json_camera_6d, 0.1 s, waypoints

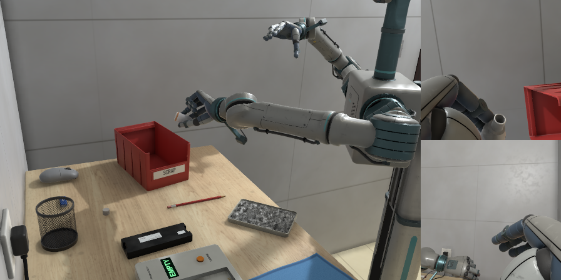R 250 -322 1315, -22 81 -55, -77 -49 -41, 93, tips 15 -10 122, 21 103 119, 4 105 123, -13 105 119, -28 101 98. L -75 -58 1110, -86 35 36, -7 63 -78, 15, tips 15 -29 123, 23 -56 121, 6 -61 123, -8 -29 64, -17 -31 56. Camera 576, 3 -93 -38
{"right": {"position": [0.250, -0.322, 1.315], "rotation": [0.600, -0.331, -0.728, -0.769, -0.488, -0.412], "gripper": 0.093, "thumb": [0.015, -0.010, 0.122], "index": [0.021, 0.103, 0.119], "middle": [0.004, 0.105, 0.123], "ring": [-0.013, 0.105, 0.119], "little": [-0.028, 0.101, 0.098]}, "left": {"position": [-0.075, -0.058, 1.110], "rotation": [0.499, 0.696, 0.517, -0.068, 0.626, -0.777], "gripper": 0.015, "thumb": [0.015, -0.029, 0.123], "index": [0.023, -0.056, 0.121], "middle": [0.006, -0.061, 0.123], "ring": [-0.008, -0.029, 0.064], "little": [-0.017, -0.031, 0.056]}}

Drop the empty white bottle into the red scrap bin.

{"right": {"position": [0.250, -0.322, 1.314], "rotation": [0.600, -0.332, -0.728, -0.769, -0.488, -0.412], "gripper": 0.093, "thumb": [0.015, -0.010, 0.122], "index": [0.021, 0.103, 0.119], "middle": [0.004, 0.105, 0.123], "ring": [-0.013, 0.105, 0.119], "little": [-0.028, 0.101, 0.098]}, "left": {"position": [-0.125, -0.057, 1.150], "rotation": [0.689, 0.514, 0.511, 0.105, 0.627, -0.772], "gripper": 0.000, "thumb": [0.016, -0.047, 0.117], "index": [0.022, -0.050, 0.120], "middle": [0.006, -0.052, 0.120], "ring": [-0.008, -0.029, 0.063], "little": [-0.016, -0.031, 0.057]}}
